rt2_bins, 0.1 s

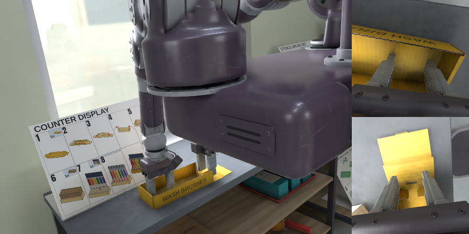R 472 -155 26, 1 -2 -100, -100 4 -1, 44. L 481 28 14, 0 0 -100, 4 100 0, 56. Base. Camera -239 431 502, 79 -54 -29, -59 -80 -11

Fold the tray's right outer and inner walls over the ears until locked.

0 127 113 128 117 129 127 24 128 128 128 128 128 128 103 128 128 128
